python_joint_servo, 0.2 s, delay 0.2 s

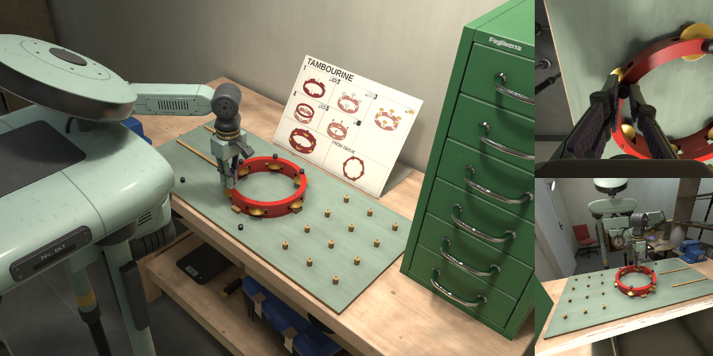R joints -84 111 68 130 60 92 39, 546 68 80, 1 0 -100, 100 1 1, 12. Torso joints 591. Base. Camera -160 -754 929, 57 55 -62, 70 -71 1
arm.servo_j([-1.468, 1.946, 1.180, 2.262, 1.042, 1.606, 0.682])
arm.gripper.move(0.012)
torso.move(0.591)
base.move(0.000, 0.000, 0.000)

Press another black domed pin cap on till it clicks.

arm.servo_j([-1.465, 1.940, 1.195, 2.268, 1.054, 1.599, 0.680])
arm.gripper.move(0.000)
